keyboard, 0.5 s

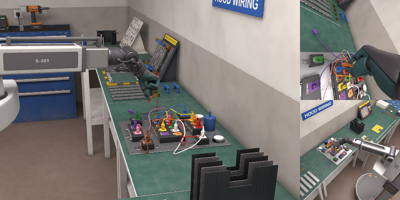R -2 523 1561, 16 98 -10, 56 -1 83, 0, tips 16 42 123, 16 65 123, 7 33 72, -8 29 64, -17 31 56. Base. Camera 678, 0 33 95, 100 0 0

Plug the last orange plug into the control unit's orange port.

> d21 f3 s49 k5 q25 l11 thumb 1 8 -6 index 2 -10 -5
